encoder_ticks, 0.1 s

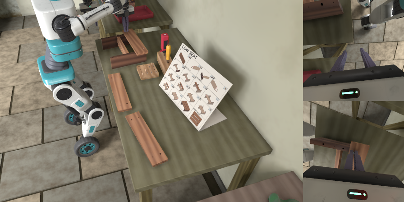R joints 102 -10 -110 57 -68 79 -28, 500 86 122, 0 0 -100, 100 0 0, 6. L joints 121 74 -123 139 -87 82 -32, 298 281 117, 0 0 -100, -100 8 0, 56. Torso joints 332. Base. Camera -66 -1475 998, 32 64 -70, 90 -44 0
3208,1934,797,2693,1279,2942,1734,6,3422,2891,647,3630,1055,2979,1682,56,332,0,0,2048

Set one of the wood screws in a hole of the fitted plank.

3207,1934,797,2691,1277,2942,1733,21,3422,2891,647,3630,1055,2979,1682,56,332,0,0,2048
